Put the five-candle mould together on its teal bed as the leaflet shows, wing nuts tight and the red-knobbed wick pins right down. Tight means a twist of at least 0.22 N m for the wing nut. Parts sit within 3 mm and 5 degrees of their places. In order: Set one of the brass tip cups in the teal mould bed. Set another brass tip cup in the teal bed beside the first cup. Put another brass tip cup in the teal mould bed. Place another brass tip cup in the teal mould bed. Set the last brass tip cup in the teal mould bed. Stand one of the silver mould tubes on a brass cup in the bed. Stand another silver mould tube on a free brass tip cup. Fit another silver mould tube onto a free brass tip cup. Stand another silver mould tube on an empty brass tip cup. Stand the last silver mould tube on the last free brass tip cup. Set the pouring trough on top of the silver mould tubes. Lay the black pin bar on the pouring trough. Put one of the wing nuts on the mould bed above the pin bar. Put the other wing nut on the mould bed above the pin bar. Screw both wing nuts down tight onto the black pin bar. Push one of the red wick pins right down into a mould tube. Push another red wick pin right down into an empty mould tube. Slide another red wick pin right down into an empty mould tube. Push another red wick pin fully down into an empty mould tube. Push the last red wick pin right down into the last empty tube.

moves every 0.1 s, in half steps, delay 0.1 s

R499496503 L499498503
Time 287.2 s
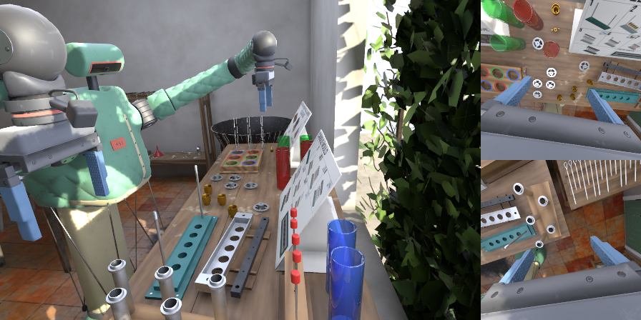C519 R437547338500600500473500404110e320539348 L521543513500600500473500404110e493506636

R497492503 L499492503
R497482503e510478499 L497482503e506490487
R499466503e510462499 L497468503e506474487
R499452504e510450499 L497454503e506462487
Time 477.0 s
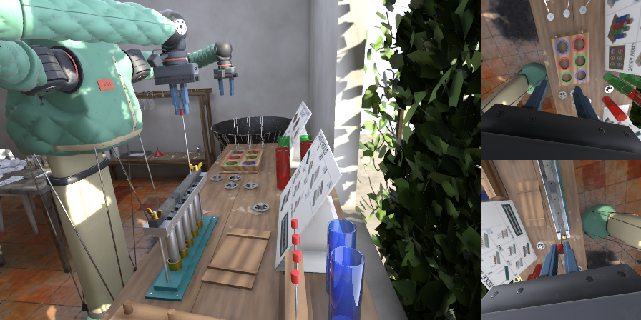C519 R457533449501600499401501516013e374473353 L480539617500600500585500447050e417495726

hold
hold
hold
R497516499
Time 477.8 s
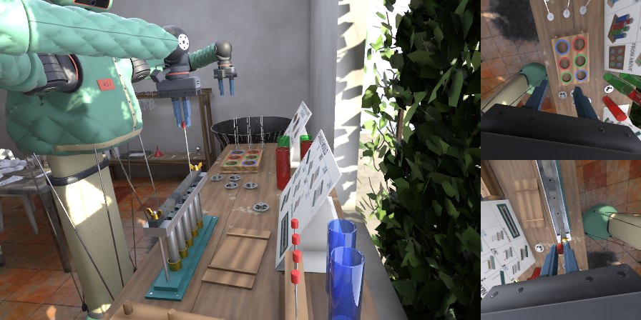C519 R457544449501600499401501516013e375477353 L480539617500600500585500447050e417495726

R496574499
R497574499
R497576499
R497570499
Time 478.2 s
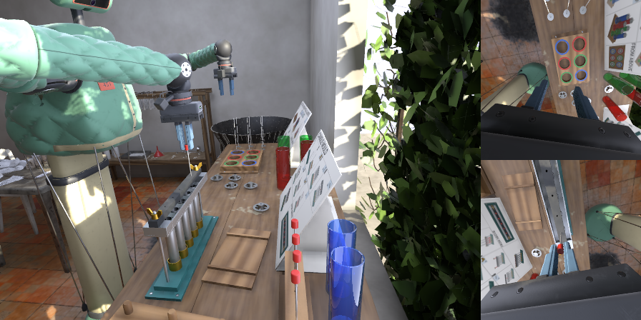C519 R457560449501600500401501515013e377483352 L480539617500600500585500447050e417495726

R497568499e521524506
R497554497
R497538499
R496528499
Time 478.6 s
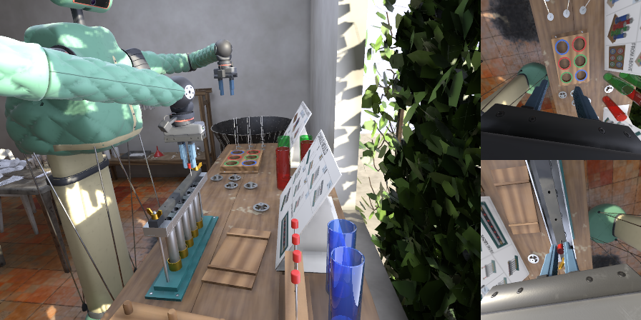C519 R457574449501600500401501515013e379488353 L480539617500600500585500447050e417495726

R496524499
R497518499
R499512498
hold
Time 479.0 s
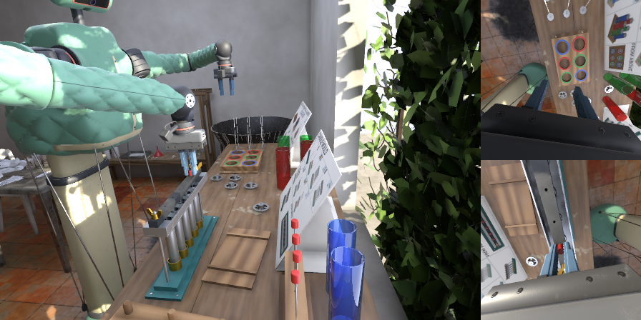C519 R457579449502600500401502515013e380491353 L480539617500600500585500447050e417495726

hold
R497502499500500500520
hold
hold
hold
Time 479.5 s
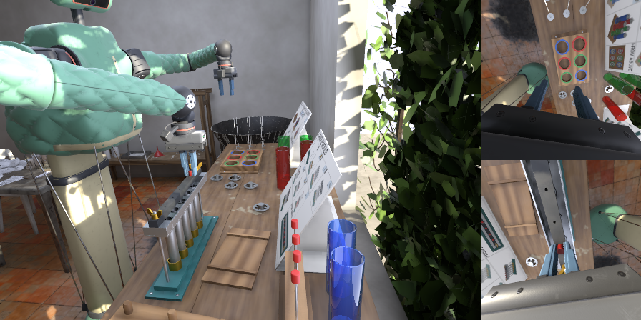C519 R457579449501600500401501515023e381492353 L480539617500600500585500447050e417495726

hold
hold
R495478497
R500458494
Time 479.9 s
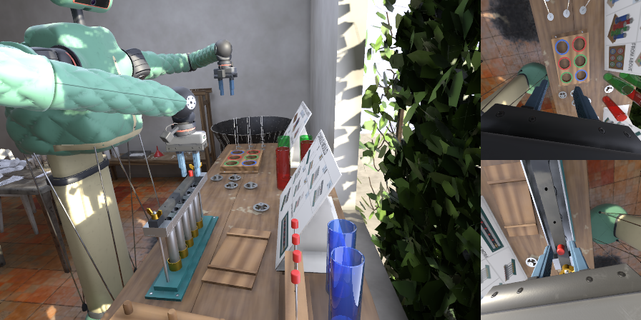C519 R457579449501600500401501515033e381492353 L480539617500600500585500447050e417495726

R520448472
R542452448500500500508e491478499
R558468428e494482500
R567486416e501494502
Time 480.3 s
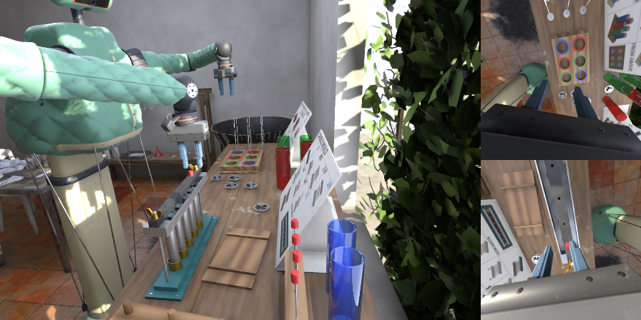C519 R461570443501600500401501515039e377488352 L480539617500600500585500447050e417495726

R571496411e502502499
R572496413500500500500e511500503
R571498411e522500508
R571498411
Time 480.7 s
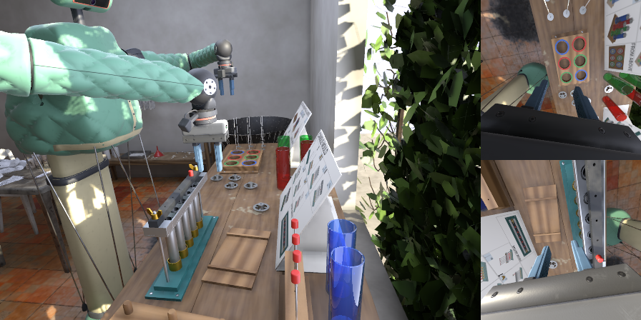C519 R477569425501600500401501515041e376487352 L480539617500600500585500447050e417495726

R570496413
R571496415
R574496412500502500500e545500514
R571498411e543498515
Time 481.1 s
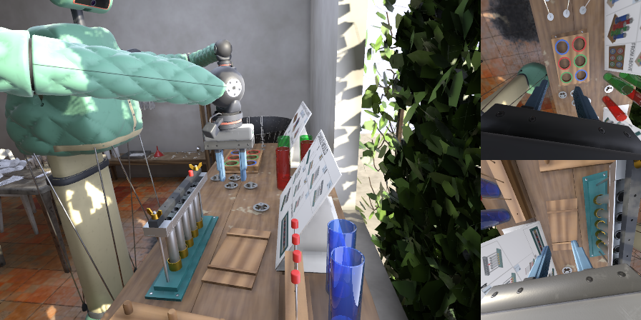C519 R493568406501600500401500515041e380488353 L480539617500600500585500447050e417496726

R572496413
R570498413
R569494418
R564500420
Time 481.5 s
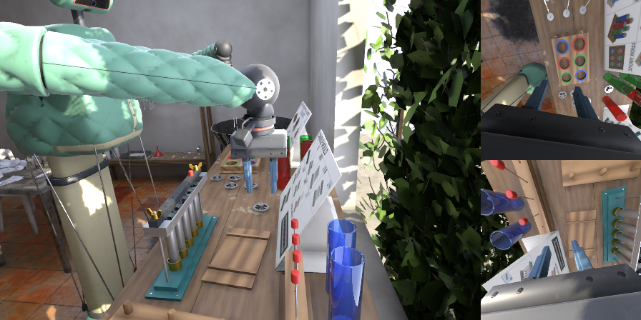C519 R509568388500600501401500516041e388488356 L480539617500600500585500447050e417496726

R549504439
R533508455e547506520
R518508477
R507508489
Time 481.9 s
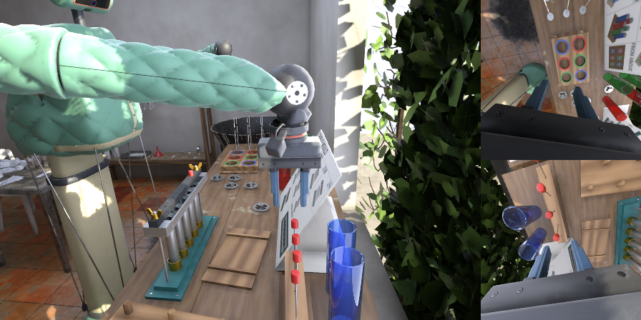C519 R520570374500600501401500516041e396489359 L480539617500600500585500447050e416496726

hold
hold
hold
hold
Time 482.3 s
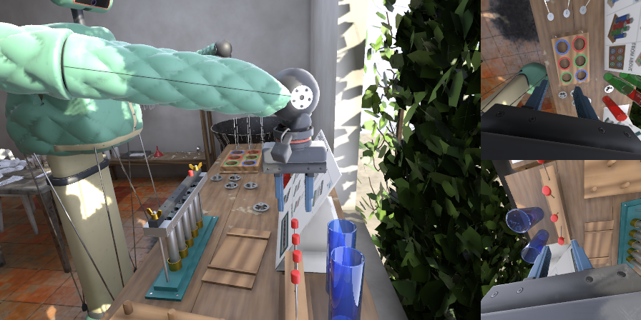C519 R521571373500600500401500516041e397489359 L480539617500600500585500447050e416495726

hold
hold
hold
hold
hold
R498498501
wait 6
R496512499
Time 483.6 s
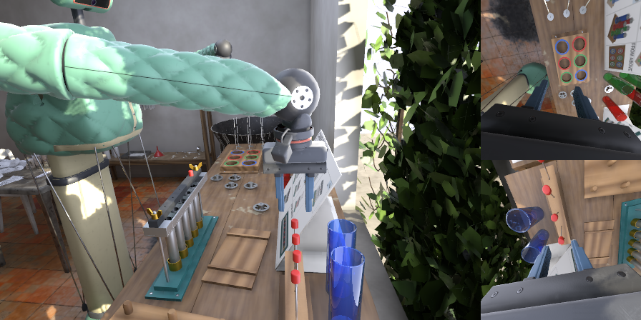C519 R522571373500600500401500516041e397489359 L480539617500600500585500447050e416495726

R496528499
R496536501
R498534501
R498526501
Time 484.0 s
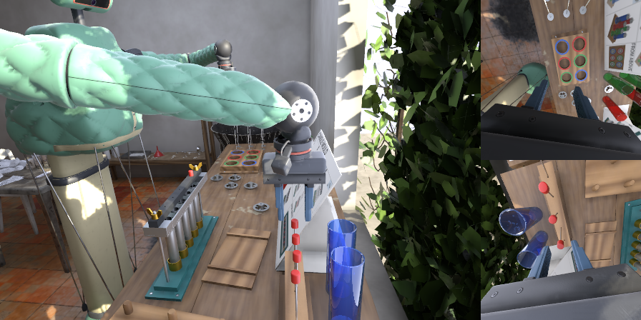C519 R521577373500600500401500516041e398492360 L480539617500600500585500447050e416495726

R497514499
R496504499
hold
hold
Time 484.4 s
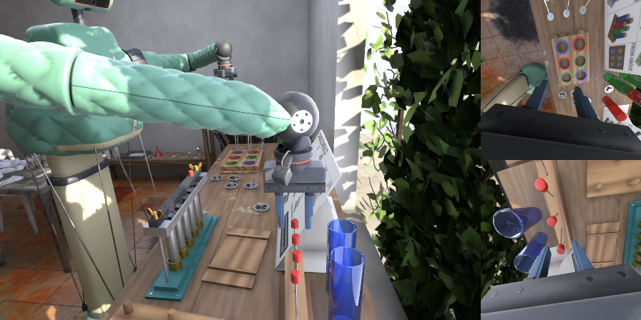C519 R521581373500600500401500516041e398493360 L480539617500600500585500447050e416495726

R498496501500500500460
hold
hold
R497498499
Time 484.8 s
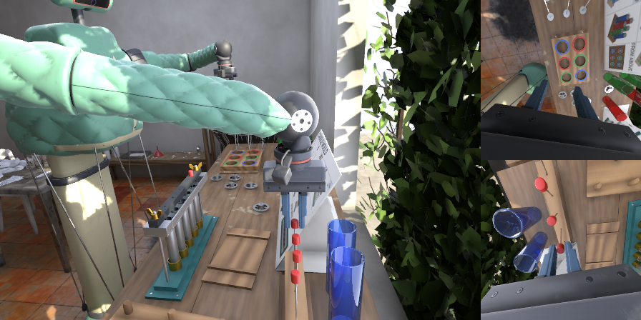C519 R521580373500600500401500516013e398493360 L480539617500600500585500447050e416495726

hold
hold
R497484499
R497464499
R498440501
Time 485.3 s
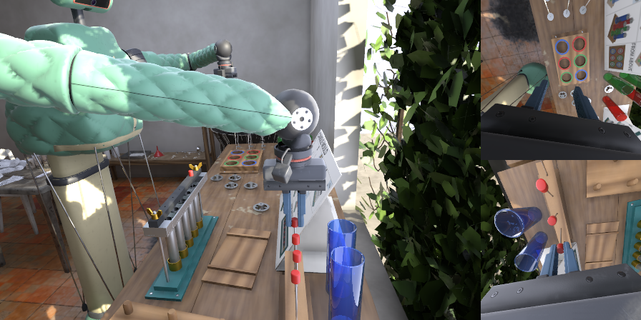C519 R521580373500600500401500516013e398493360 L480539617500600500585500447050e416495726

R496424501
R496416499e508466506
R497422499e511472507
R497434499e511480507
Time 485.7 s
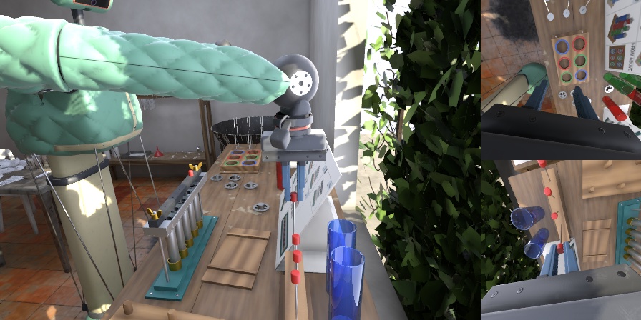C519 R521566373501600500401501516013e396487359 L480539617500600500585500447050e416495726

R497454499
R497472499
R497484499
hold
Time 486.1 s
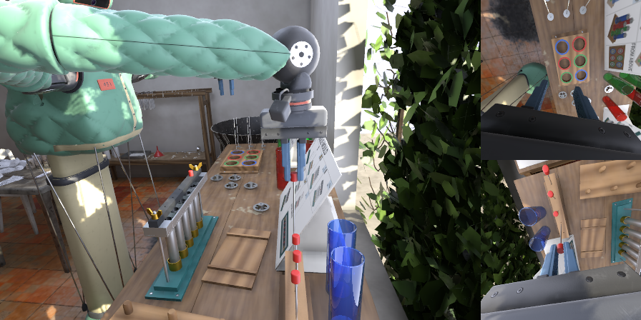C519 R521555373500600500401500516013e395484359 L480539617500600500585500447050e416495726

R497494499
hold
hold
R489486506
